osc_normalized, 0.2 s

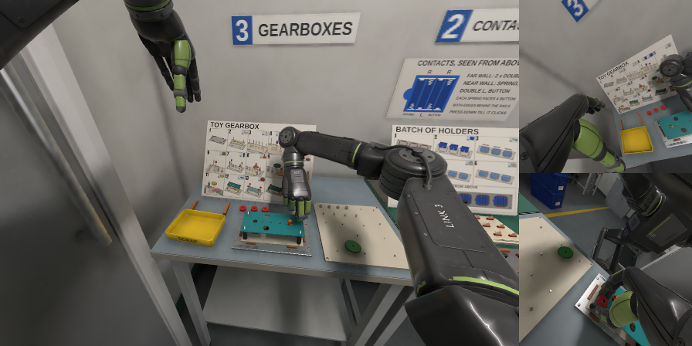R 443 -331 61, -2 -1 -100, -92 39 1, 17, tips 15 31 124, 23 63 125, 7 63 124, -10 42 56, -22 42 51. L 516 -80 387, -1 0 -100, -94 34 1, 96, tips 15 12 123, 21 -106 124, 4 -106 125, -13 -107 122, -28 -104 102. Base. Camera 105 -41 445, 79 -37 -50, -42 -91 0

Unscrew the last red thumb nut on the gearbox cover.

[0.001, -0.001, 0.002, 0.002, 0.005, 0.076, 0.96, 0.000, 0.000, 0.000, 0.000, 0.000, 0.000, 0.000, 0.000, 0.000, 0.000, 0.000, 0.000, 0.000, 0.000, 0.000, 0.000, 0.000, 0.000, 0.000, 0.000, 0.000, -1.00, 0.000, 0.000, 0.000, 0.000, 0.000, 0.000, 0.000, 0.000, 0.000, 0.000, 0.000, 0.000, 0.000, 0.000, 0.000, 0.000, 0.000, 0.000]
